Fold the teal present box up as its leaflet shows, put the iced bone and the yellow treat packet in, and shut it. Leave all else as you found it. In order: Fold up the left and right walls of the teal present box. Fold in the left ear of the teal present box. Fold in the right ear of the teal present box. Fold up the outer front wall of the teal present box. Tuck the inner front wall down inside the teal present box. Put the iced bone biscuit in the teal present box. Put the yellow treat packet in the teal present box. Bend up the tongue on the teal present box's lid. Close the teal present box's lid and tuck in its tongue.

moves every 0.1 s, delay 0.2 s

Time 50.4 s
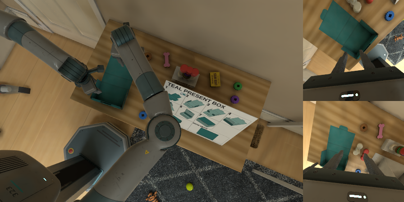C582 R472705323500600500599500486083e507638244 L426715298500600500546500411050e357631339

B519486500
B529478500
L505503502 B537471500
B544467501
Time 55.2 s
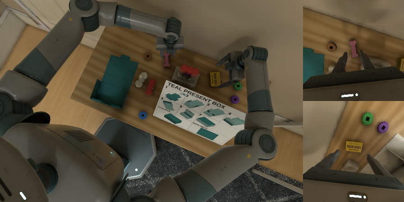C582 R586729317485599500500500400113e586651231 L517733347500600500600500503050e438646348

L500499497
hold
hold
hold
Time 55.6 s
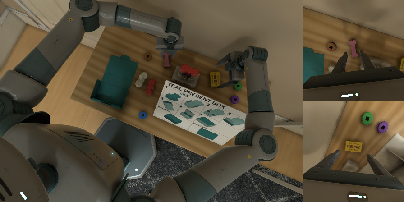C582 R586729316485599500500500400113e586651230 L517733347500600500600500503050e438646348

hold
Re496493512
Re498483513
Re499475515
Re498471516 Le491498505
Re497471517
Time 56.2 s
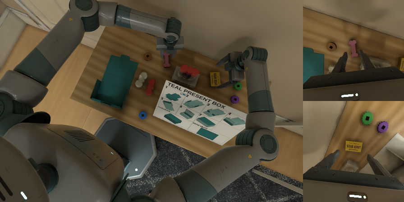C582 R586729316485599500500500400113e586650230 L517733347500600500600500503050e438646349

Re495471519
Re494471519
Re493472519
Re492473520
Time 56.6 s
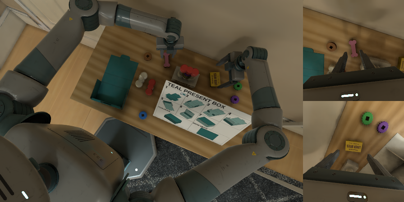C582 R586729316485599500500500400113e587641232 L517733347500600500600500503050e438645349

Re490472522
Re488472523 L501500499e489501504
Re487472525
Re486474525 Le489502504
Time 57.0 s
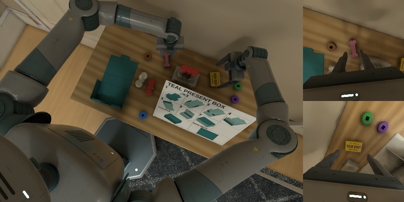C582 R586729316485599500500500400113e587632235 L517733347500600500600500503050e438645349

Re484474525
Re484478525
hold
hold
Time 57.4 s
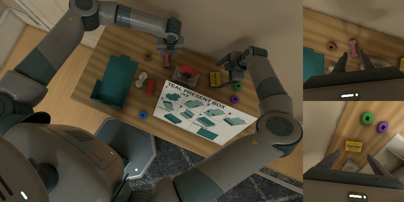C582 R586729316485599500500500400113e585623239 L517733347500600500600500503050e438645349

hold
hold
R501512499 L501509499
R502524499500499500500e493522513 L501517499
